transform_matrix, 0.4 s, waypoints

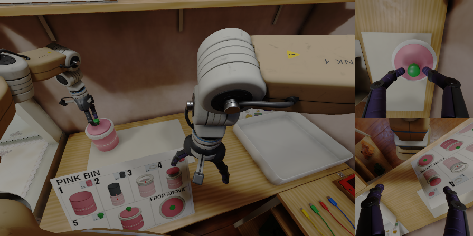R 282 32 304, 0 0 -100, 0 100 0, 126, tips 0 -74 146, 0 74 147. L 423 566 194, 0 -1 -100, 79 62 -1, 38, tips 0 27 146, 0 -27 147. Base. Camera 94 30 687, 67 23 -70, 32 -95 0
right matrix: -1.000 0.000 -0.002 0.282 0.000 1.000 -0.002 0.032 0.002 -0.002 -1.000 0.304; gripper: 0.126; thumb: 0.000 -0.074 0.146; index: 0.000 0.074 0.147
left matrix: -0.619 0.786 -0.001 0.423 0.786 0.618 -0.009 0.566 -0.007 -0.006 -1.000 0.194; gripper: 0.038; thumb: 0.000 0.027 0.146; index: 0.000 -0.027 0.147
base: 0.000 0.000 0.000

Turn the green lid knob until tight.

right matrix: -1.000 0.000 -0.002 0.282 0.000 1.000 -0.003 0.032 0.002 -0.003 -1.000 0.304
left matrix: -1.000 -0.008 -0.003 0.423 -0.008 1.000 -0.005 0.566 0.003 -0.005 -1.000 0.194; gripper: 0.037
